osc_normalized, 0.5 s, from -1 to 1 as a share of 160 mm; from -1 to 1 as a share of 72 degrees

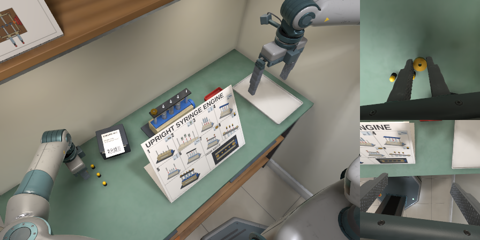R 482 -201 366, 0 0 -100, 0 -100 0, 128. L 648 485 51, -1 0 -100, 98 21 -1, 26. Base. Camera 138 333 977, 49 -27 -83, -49 -87 0

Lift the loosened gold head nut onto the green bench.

[-0.002, -0.002, 0.001, 0.000, 0.000, 0.000, -1.00, 0.002, 0.006, -0.161, -0.003, -0.002, -0.010, 1.00, 0.000, 0.000, 0.000]
